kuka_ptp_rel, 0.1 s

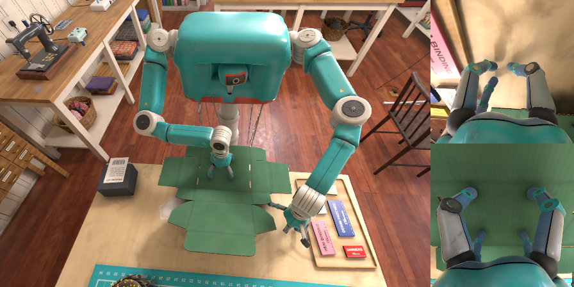R joints 55 17 -65 96 57 -97 36, 369 -21 915, 0 0 -100, 71 71 1, 105, tips 0 -59 123, 59 0 123, 0 59 123, -59 0 123. L joints 75 35 -87 56 -92 69 -5, 585 248 918, 5 6 -100, 74 -67 0, 26, tips 0 20 123, 20 0 123, 0 -20 123, -98 0 106. Torso joints 554. Base. Camera 788 1 1683, -58 -6 -81, -7 100 -2

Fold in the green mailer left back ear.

R: GRIP(105.4)
L: PTP_REL {A1 -0.18, A2 2.57, A3 0.69, A4 4.23, A5 1.33, A6 0.68, A7 3.88}
L: GRIP(26.1)
